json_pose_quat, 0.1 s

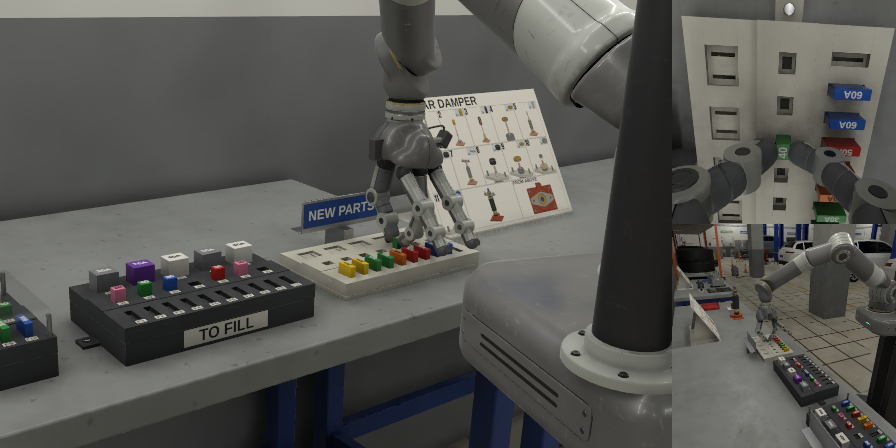R 679 -18 914, -2 -1 -100, -95 -31 2, 7, tips 0 -17 176, 30 124 158, 0 13 179, -30 124 157. Camera -499 547 1317, 89 -35 -29, -35 -94 4
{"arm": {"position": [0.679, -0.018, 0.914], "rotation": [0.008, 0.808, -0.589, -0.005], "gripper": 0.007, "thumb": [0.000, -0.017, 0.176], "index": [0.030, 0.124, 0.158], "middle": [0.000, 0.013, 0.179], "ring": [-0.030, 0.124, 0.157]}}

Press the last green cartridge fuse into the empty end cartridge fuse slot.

{"arm": {"gripper": 0.000, "thumb": [0.000, 0.015, 0.157], "index": [0.030, 0.116, 0.164], "middle": [0.000, -0.034, 0.145], "ring": [-0.030, 0.117, 0.164]}}
